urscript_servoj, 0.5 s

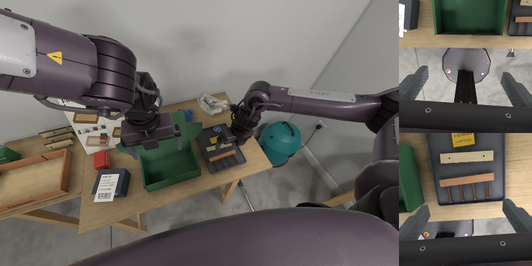R joints 76 60 -95 110 -69 -16 134, 446 -238 975, 14 6 -99, 6 -100 -5, 110. L joints 151 7 -135 122 -32 37 -160, 374 39 1168, 0 0 -100, 0 -100 0, 110. Torso joints 865. Camera 127 -20 1566, 56 -14 -81, -25 -97 0
servoj([1.3330, 1.0389, -1.6531, 1.9249, -1.2024, -0.2811, 2.3467]) # right
rq_move(0) # right
servoj([2.6425, 0.1271, -2.3516, 2.1371, -0.5502, 0.6378, -2.7980]) # left
rq_move(0) # left
set_torso([0.865])

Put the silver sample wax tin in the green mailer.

servoj([1.3618, 1.0002, -1.6851, 1.9068, -1.2328, -0.2994, 2.3677]) # right
servoj([2.6415, 0.1270, -2.3519, 2.1370, -0.5498, 0.6370, -2.7981]) # left
